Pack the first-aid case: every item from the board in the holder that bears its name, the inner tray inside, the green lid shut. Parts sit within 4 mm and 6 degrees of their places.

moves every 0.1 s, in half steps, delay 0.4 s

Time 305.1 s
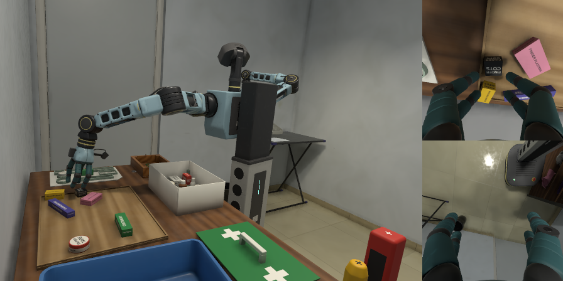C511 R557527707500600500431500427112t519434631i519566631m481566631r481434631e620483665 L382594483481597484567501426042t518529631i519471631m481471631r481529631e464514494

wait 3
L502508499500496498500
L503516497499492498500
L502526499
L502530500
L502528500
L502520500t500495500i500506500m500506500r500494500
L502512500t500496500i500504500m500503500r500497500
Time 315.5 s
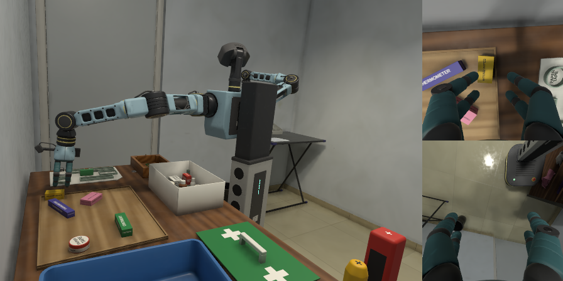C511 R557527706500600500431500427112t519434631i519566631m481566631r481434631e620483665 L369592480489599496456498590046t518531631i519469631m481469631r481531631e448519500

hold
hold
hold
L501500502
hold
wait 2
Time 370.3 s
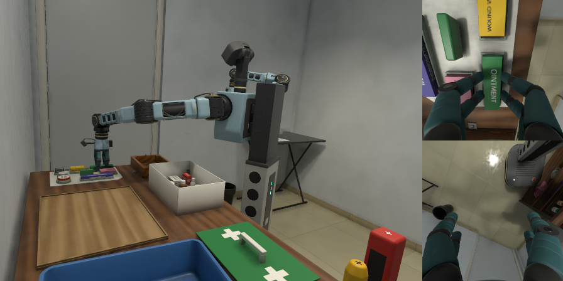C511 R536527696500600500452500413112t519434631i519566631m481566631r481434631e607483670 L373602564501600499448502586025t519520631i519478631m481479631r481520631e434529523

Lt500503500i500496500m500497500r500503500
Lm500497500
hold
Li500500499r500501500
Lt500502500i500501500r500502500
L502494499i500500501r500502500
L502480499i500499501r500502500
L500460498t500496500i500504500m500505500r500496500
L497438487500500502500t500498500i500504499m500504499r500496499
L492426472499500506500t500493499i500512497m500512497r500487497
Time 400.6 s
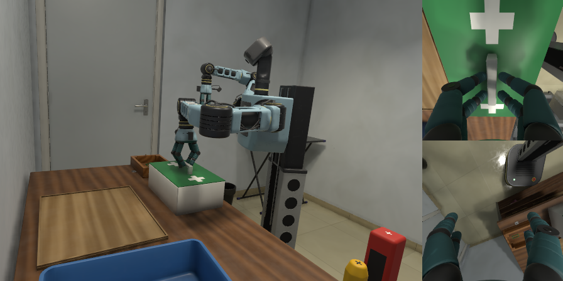C511 R491527640500600500510500400112t519434631i519566631m481566631r481434631e565484660 L479573507506599489586501552018t519517631i519483631m481483631r481517631e504522442

L550418487e526442486
L548434487
L544448488
L531466491e518472492
L518482494e511482496
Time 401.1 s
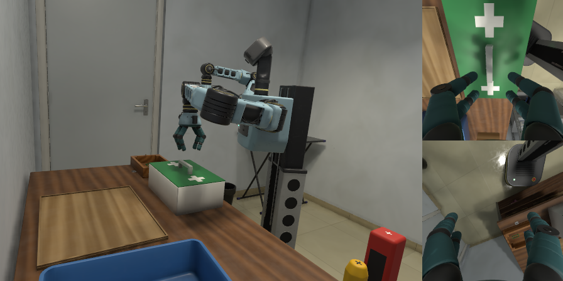C511 R491528640500600500510500400112t519434631i519566631m481566631r481434631e565484660 L483555506505599489586501552049t519533631i519467631m481468631r481532631e506510441

L509492498
hold
hold
hold
hold
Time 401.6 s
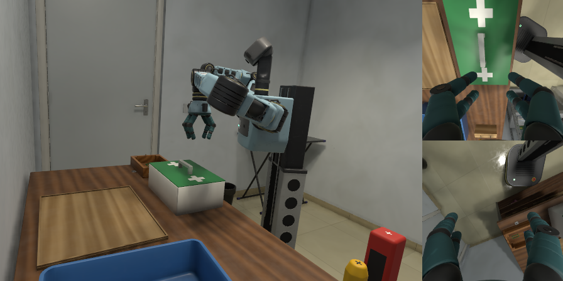C511 R491527640500600500510500400112t519434631i519566631m481566631r481434631e564484660 L491545504505599489586501552050t519533631i519467631m481467631r481533631e511503438

hold
hold
hold
hold
hold
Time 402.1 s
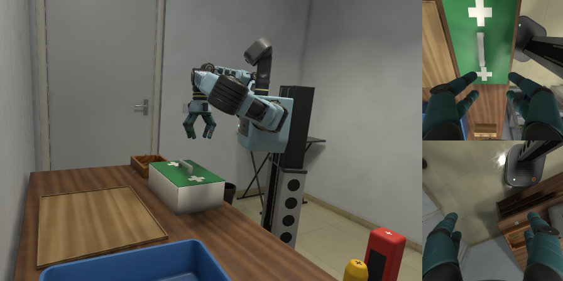C511 R491527640500600500510500400112t519434631i519566631m481566631r481434631e564484660 L491544504506599489586501552050t519533631i519467631m481467631r481533631e511503438

hold
hold
hold
hold
hold
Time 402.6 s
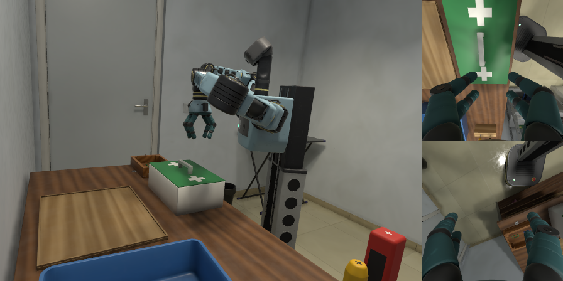C511 R491527640500600500510500400112t519434631i519566631m481566631r481434631e564484660 L491544504506599489586501552050t519533631i519467631m481467631r481533631e511503438

done
